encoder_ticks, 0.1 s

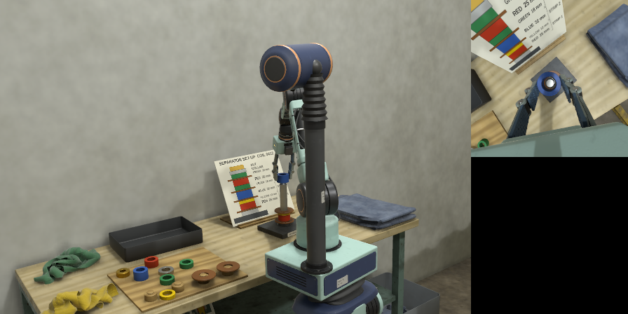R joints 31 29 -9 87 11 46 -17, 533 -373 1115, 29 -16 -94, -47 -88 1, 51. Torso joints 423. Base. Camera -942 1148 1674, 74 -63 -22, -66 -75 -5
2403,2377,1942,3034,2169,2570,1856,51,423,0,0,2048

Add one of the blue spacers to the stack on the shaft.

2406,2387,1946,3053,2174,2540,1851,42,423,0,0,2048
